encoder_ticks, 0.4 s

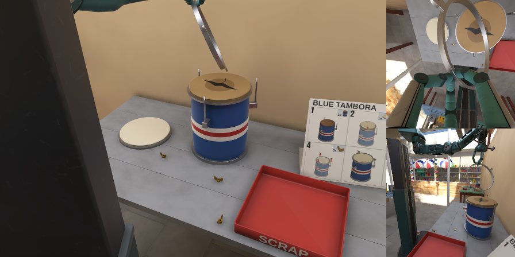R joints 33 78 43 50 -104 137, 622 -218 612, -3 26 -96, -82 -56 -13, 1, tips 0 -4 145, 13 8 152, -7 4 146. Torso joints 827. Base. Camera -459 -261 831, 83 4 -55, 3 -100 -4
2421,2930,2543,2616,868,3608,1,0,-4,145,13,8,152,-7,4,146,827,0,0,2048

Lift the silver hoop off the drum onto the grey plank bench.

2422,2947,2536,2620,862,3616,27,0,14,132,-23,-13,116,22,-13,120,827,0,0,2048
